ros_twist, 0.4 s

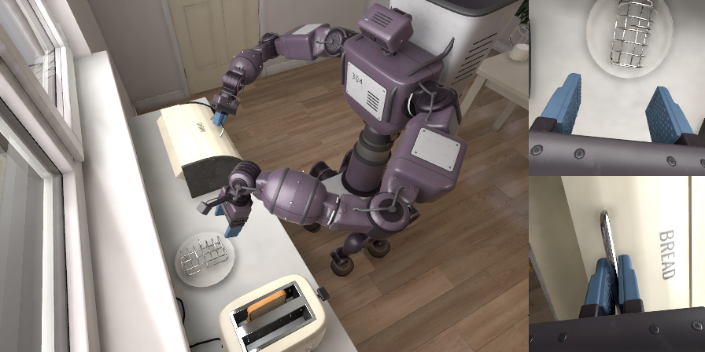R 622 -295 173, 59 35 -72, 78 -1 63, 8. L 766 194 219, 41 1 -91, 0 -100 -1, 70. Camera 853 660 951, -27 -60 -76, -90 43 -2

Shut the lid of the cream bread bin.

right_twist: {linear: {x: -0.128, y: 0.007, z: -0.130}, angular: {x: 0.14, y: -0.50, z: 0.15}}
right_gripper: {position: 0.007}
left_twist: {linear: {x: 0.000, y: 0.000, z: 0.000}, angular: {x: 0.00, y: 0.00, z: 0.00}}
left_gripper: {position: 0.071}
